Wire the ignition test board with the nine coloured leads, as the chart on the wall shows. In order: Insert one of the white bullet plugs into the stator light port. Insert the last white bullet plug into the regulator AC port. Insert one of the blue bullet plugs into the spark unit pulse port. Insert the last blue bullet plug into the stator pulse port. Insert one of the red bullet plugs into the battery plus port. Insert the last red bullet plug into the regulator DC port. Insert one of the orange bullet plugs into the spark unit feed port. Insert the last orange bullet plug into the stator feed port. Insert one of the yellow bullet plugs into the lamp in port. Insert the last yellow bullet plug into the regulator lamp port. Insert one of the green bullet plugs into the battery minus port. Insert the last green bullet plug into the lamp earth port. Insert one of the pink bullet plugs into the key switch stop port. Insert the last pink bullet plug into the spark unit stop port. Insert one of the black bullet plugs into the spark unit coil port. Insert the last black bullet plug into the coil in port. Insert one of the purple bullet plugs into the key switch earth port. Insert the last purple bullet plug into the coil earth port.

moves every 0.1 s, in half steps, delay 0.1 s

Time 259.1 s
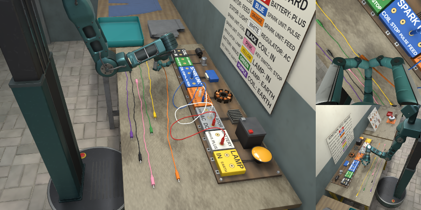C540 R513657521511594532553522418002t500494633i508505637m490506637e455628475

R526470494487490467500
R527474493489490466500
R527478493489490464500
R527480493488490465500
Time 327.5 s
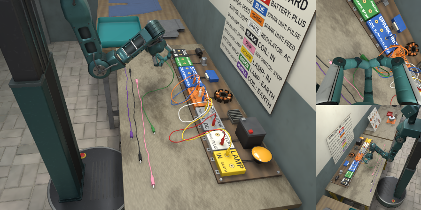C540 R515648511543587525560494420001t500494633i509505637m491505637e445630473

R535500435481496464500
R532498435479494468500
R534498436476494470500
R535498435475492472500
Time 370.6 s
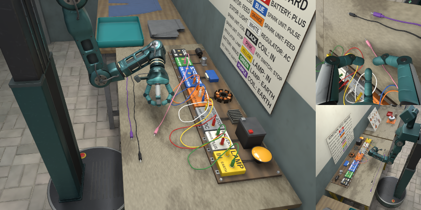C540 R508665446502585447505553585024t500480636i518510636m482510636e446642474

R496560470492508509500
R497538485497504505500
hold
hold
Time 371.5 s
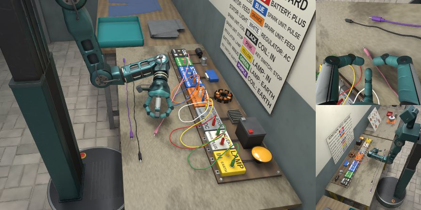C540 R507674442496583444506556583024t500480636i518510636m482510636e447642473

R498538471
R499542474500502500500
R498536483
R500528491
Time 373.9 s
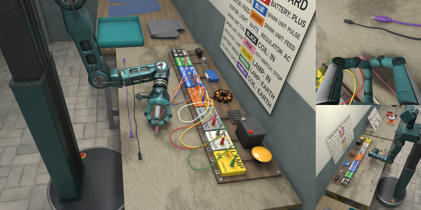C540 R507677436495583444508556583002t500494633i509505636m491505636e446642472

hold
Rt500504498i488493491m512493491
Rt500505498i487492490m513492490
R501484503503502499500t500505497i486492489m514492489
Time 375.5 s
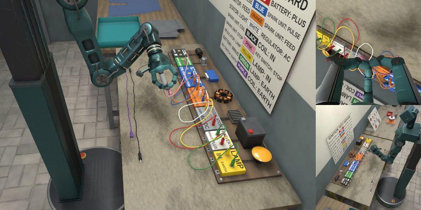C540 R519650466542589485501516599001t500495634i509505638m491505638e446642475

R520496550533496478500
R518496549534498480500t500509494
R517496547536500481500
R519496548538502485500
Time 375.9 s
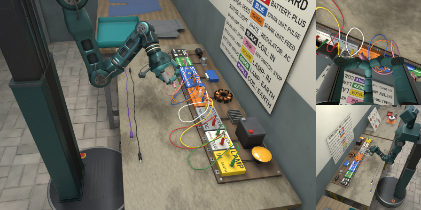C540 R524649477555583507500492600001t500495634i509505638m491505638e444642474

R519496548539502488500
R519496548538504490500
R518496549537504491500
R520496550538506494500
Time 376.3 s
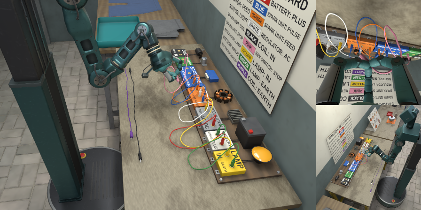C540 R528648487562574526501466594001t500495634i509505638m491505638e445642474

R520494553540506498500
R521494556539506499500
R522494559540504502500
R524496562539504504500
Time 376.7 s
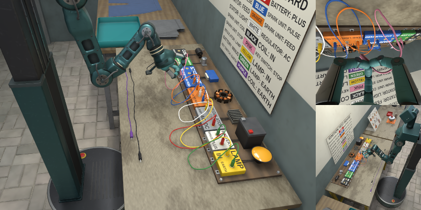C540 R532646499564564543505441581001t500495634i509505638m491505638e448642475

R528496564540506507500
R528498571537506512500
R532500578535508515500
R534508586532508521500
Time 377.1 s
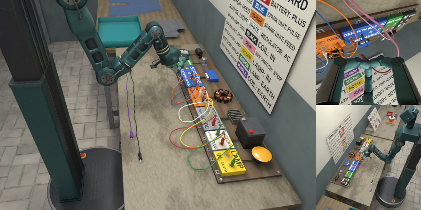C540 R538646514562555555513423562001t500495634i509505638m491505638e455640477

R535520592526508527500
R538538584520508530500
R537558567512508532500
R533570547506508526500
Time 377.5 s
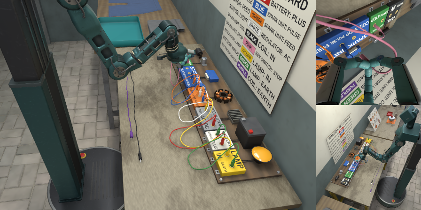C540 R546653531555558560533419548001t500495634i509505638m491505638e465636483

R526570527502504517500
R516554509501502507500
R506526501
R501508498
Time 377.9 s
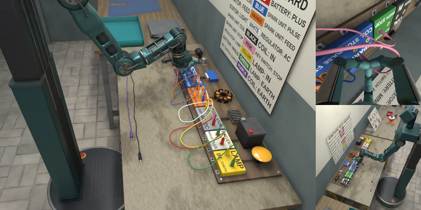C540 R549664535552562560540421546001t500495634i509505638m491505638e468634485

hold
hold
hold
hold
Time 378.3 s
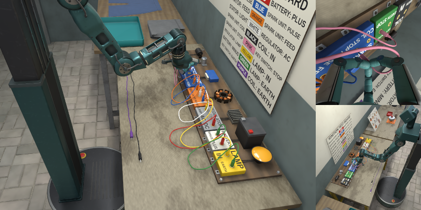C540 R549664535552562559540421547001t500495634i509505638m491505638e468634485

hold
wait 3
R500502500499500502500
R500504500
R500508500
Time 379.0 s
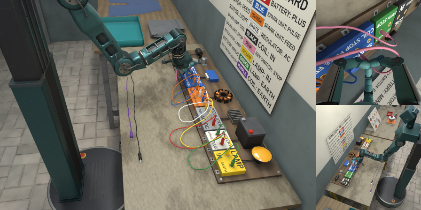C540 R549664535551562559541422547001t500495634i509505638m491505638e469634485

R500510500
R500510500
R500510500
R498512499499500502500
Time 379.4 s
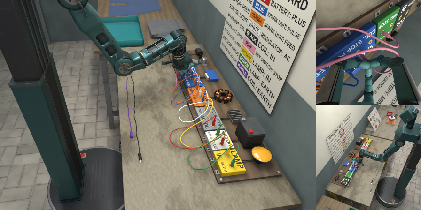C540 R549666535551562559541422547001t500495634i509505638m491505638e468634485

R498514499
R498516499
hold
hold
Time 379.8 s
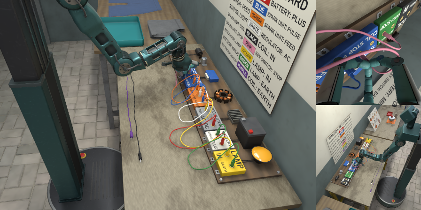C540 R549668535551562559541422547001t500495634i509505638m491505638e468634485

hold
R498512499
R498516499498500503500
R497520498497500505500
R496524495
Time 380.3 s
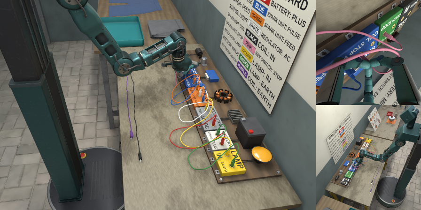C540 R549668535551563559541422547001t500495633i509505638m491505638e468634485

R498524496495502504500
hold
R502508501500500500500
R502500501504500498500
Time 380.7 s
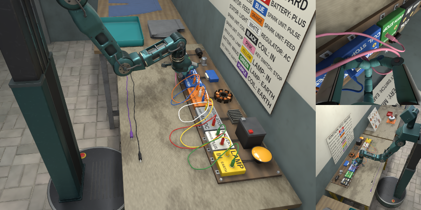C540 R549669534551564558542423548001t500495633i509505638m491505638e468634485

R503498502
hold
R502498501
hold
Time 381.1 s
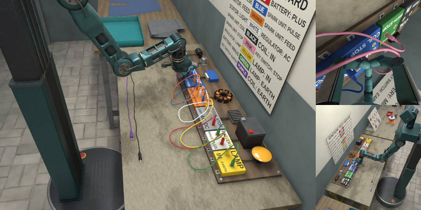C540 R549669535551562559541422547001t500495634i509505638m491505638e468635484

hold
Rt500503497i487493488m513493488
Rt500493501i499499495m501499495
Rt500486503i507504498m493504498
Rt500485503i509505499m491505499
Rt500487504i509505501m491505501
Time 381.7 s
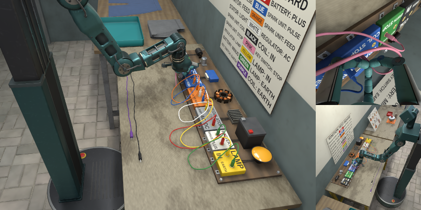C540 R550669535551562559541422547010t500487635i512507635m489507635e468634485

Rt500495501i504502501m496502501
hold
R495502497
R483486481497498501500
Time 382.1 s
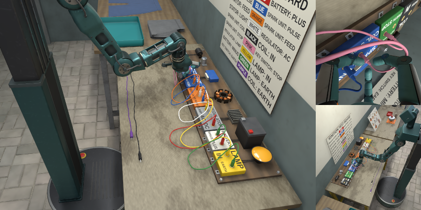C540 R550669535551562559541422547024t500481636i518510636m483510636e468634485

R469464462496498500500
R461442443494494490500t500500501
R456434431492490482500t500501500
R456438424490488473500
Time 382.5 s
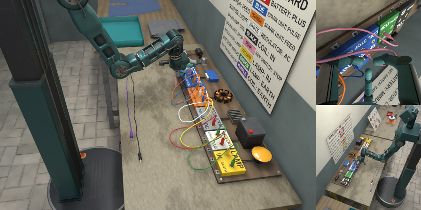C540 R543660526552562558536422551025t500479637i518510636m483510636e461638480

R460446422486488469500
R460460417478488469500
R462472414471488474500
R462484414465488480500
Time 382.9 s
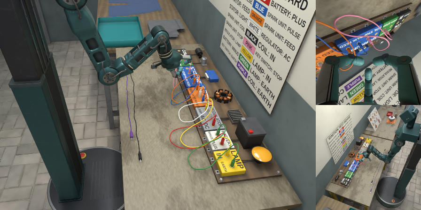C540 R535650510559558556516423562024t500480637i518510636m483510636e450641474

R462494416462490485500
R464500422461492492500
R465502427461492496500
R468504431459492500500
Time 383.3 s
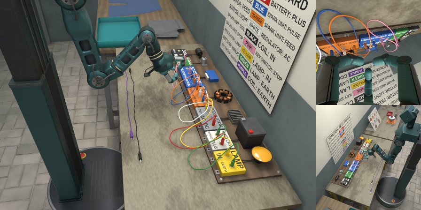C540 R527649493561566544505441581024t500480637i518510636m483510636e442643472

R470504432460492502500
R470504435459494507500
R471502438460494509500
R473504438461496512500
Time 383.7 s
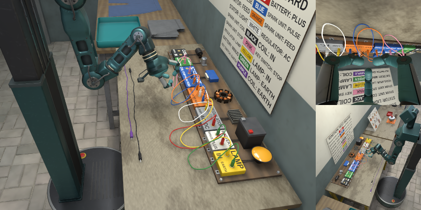C540 R521650478557578527501466594024t500480637i518510636m483510636e439643471

R473504438463496513500
R473502438463498516500
R471502438464498519500
R471502438465500521500
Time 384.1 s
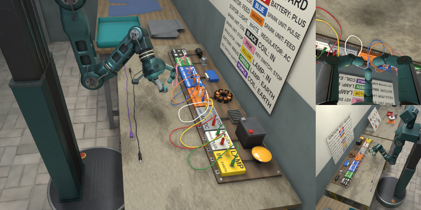C540 R515651465548587507500492600024t500480637i518510636m483510636e439643471

R471504438467502525500
R472502436471506527500
R471502430473508531500
R466504423475510532500
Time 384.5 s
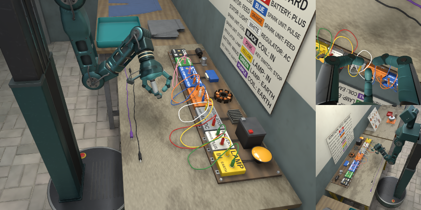C540 R508651451531594486502514599024t500480637i518510636m483510636e441643471

R461508415478512531500
R457512406476508526500
R454518403473500519500
R454528407467490513500
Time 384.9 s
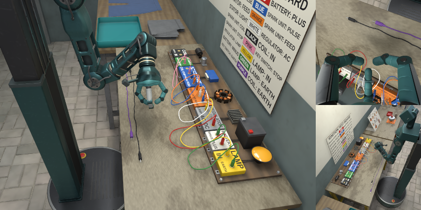C540 R499653433511595470503530595024t500480637i518510636m483510636e439643470

R458540412465486510500
R465556420468486507500
R472570431472486505500
R484574452480490502500
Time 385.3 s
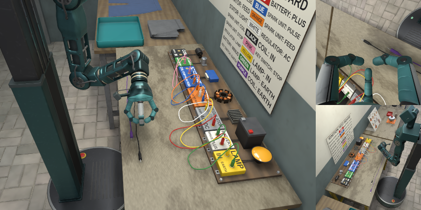C540 R491662414507587451492550586024t500480637i517510636m483510636e423643473

R495568469488492500500
R499544486496496500500
hold
hold
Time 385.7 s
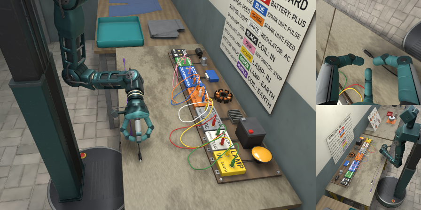C540 R489673408508583445487556582024t500480637i517510636m483510636e420642474

hold
R504514489
R506530478
R506540473
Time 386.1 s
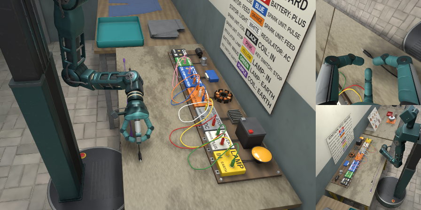C540 R490675407508583445488556582024t500480637i517510636m483510636e421642475

R506542478
R504538484
R502528492
R502516497
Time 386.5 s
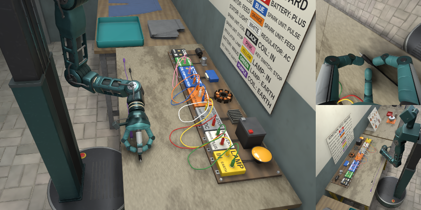C540 R491683403508583445488556582024t500480637i517510636m483510636e423642474

R500508500
Rt500505500i496498500m504498500
hold
Rt500505500
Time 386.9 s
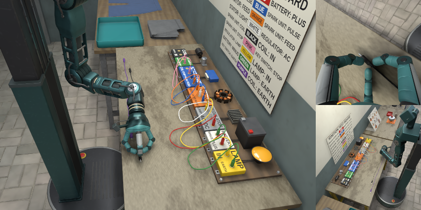C540 R491684403508583445488556582020t500482637i516509636m484509636e423642474

Rt500504500i496498501m504498501
Rt500504500i496498501m504498501
Rt500504500i496498500m504498500
Rt500499500i496497500m504497500
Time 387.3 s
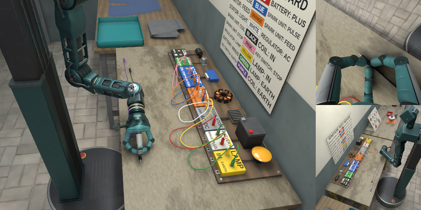C540 R491684403508583445488556582010t500487636i512507637m489506637e423642474

R500506500500498500500t500499500i498499500m502499500
Rt500503498i495497496m505497496
hold
R498502499i495497496
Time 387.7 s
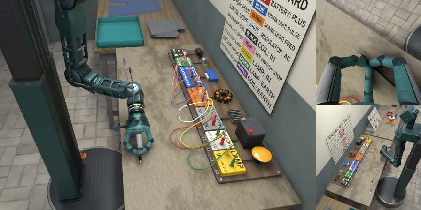C540 R491684403509583445487556582007t500488636i510506637m490506637e423642475

R498492499i494497496m506497496
R498482499i494496495m507496495
R500474500t500502499i493496494m507496494
R500470500t500502499i492496494m508496494
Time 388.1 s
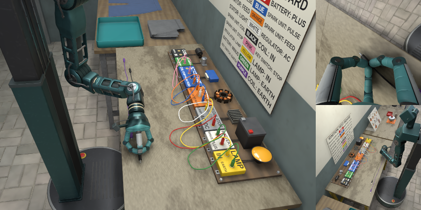C540 R491682403509583445487556582006t500490635i510506636m490506637e423642475

R500466500i491496493m509495493
R500472500t500503499i491495493m509495492
Ri490495492m510495492
Rt500503499i489495492m511495491
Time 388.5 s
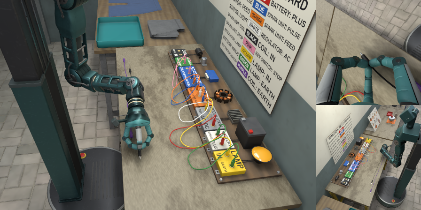C540 R491676403509583445487556582005t500491634i510506636m490506637e423642475

Rt500504498i489494492m511494492
Rt500505498i488493491m512493491
Rt500505497m513493490
Rt500505497i487492489m514492489
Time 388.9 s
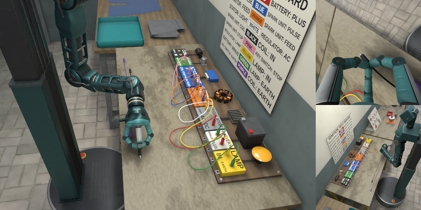C540 R491676403509583445487556582002t500494633i509505636m491505637e423642475

Rt500505497i486492488m514492488
R502484504501504498500t500506497i485491488m515491488
R504454509505508496500t500506496i484491487m516491487
R510428522509514492500
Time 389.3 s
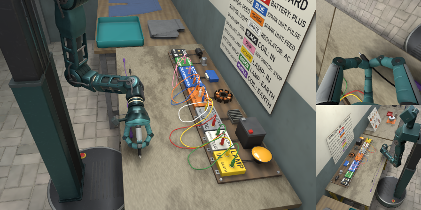C540 R491674403509583445489556582002t500494633i509505637m491505637e424643474

R516416541516516488500t500508495i483490485m517490485
R524420560520518486500i482490484m518490484
R528432576524520486500
R533448588525522484500
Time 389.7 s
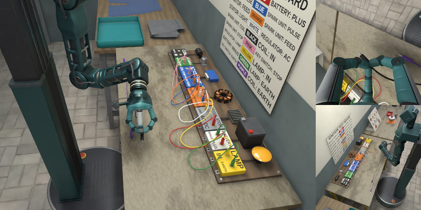C540 R495658413511588453503547588001t500495633i509505637m491505637e433643470

R537460597524520482500
R537472601523512476500
R535482600520502470500
R532490594517496466500
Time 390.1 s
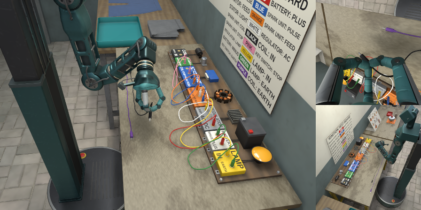C540 R502650433520592466519531593001t500495633i509505637m491505637e441643470

R528494585517492466500
R527496578520492465500
R527498570522494466500
R525498565525496468500
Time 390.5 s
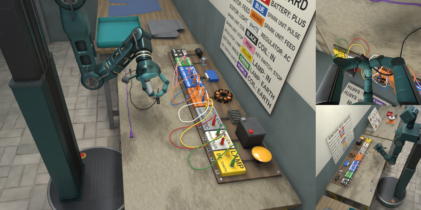C540 R509649450543587478520515597001t500495633i509505637m491505637e437643471

R522498563527498469500
R519498559530500471500
R518498557533500475500
R518498554535502479500
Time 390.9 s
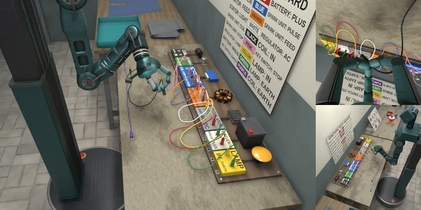C540 R514648463561579494520492598001t500495633i509505637m491505637e432643470

R518498554536504481500
R518498554536506481500
R518498554537506484500
R518498557537508487500
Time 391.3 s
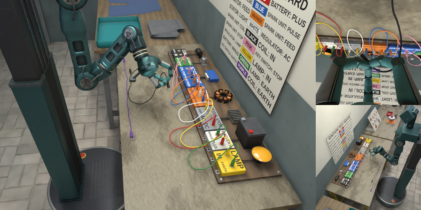C540 R518647475572569510521465591001t500495633i509505637m491505637e431643470

R519496559536510489500
R523496564536510489500
R528498569537512491500
R530498572538514494500
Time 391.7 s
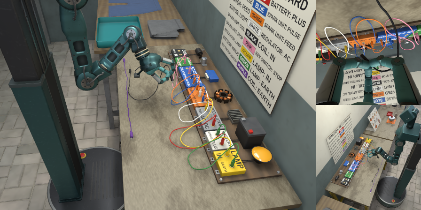C540 R522646488578558521523441578001t500495633i509505637m491505637e433643470

R532498578537516496500
R531498582537516496500
R529498583538518498500
R529496583536518502500
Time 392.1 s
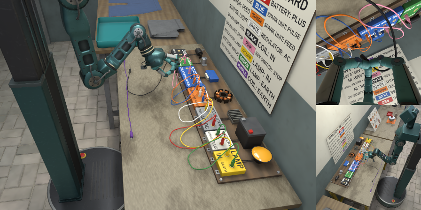C540 R529646504583549526528423557001t500495633i509505637m491505637e440643474

R530496584534518505500
R534498591533520507500
R536500599531522511500
R538508602525522517500
